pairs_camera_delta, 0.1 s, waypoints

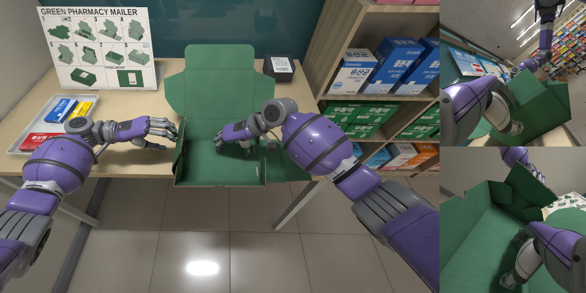R 43 16 642, 1 54 84, -98 -17 12, 71, tips 15 3 124, 21 92 125, 4 86 125, -13 89 122. L -155 -12 576, 73 32 60, -67 47 57, 46, tips 15 -16 125, 22 -76 125, 4 -77 126, -12 -79 122. Base. Head 0 54. Camera 545, 0 -59 -81

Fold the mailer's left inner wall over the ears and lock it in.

R: position x=+4 y=+10 z=+9 rotation rx=-0.4 ry=+0.1 rz=-0.2 grip=-16 thumb thumb_x=+0 thumb_y=+4 thumb_z=+1 index index_x=+0 index_y=-4 index_z=+1 middle middle_x=+0 middle_y=+0 middle_z=+0 ring ring_x=+0 ring_y=+1 ring_z=+0 | L: position x=-15 y=-4 z=-4 rotation rx=-1.8 ry=-3.0 rz=+2.5 grip=+1 thumb thumb_x=+0 thumb_y=+0 thumb_z=+0 index index_x=+0 index_y=-1 index_z=+0 middle middle_x=+0 middle_y=+0 middle_z=+0 ring ring_x=+0 ring_y=-1 ring_z=+0 | base forward=+0 left=-1 turn_left=+0.0 | head pan=+0.1 tilt=+0.0
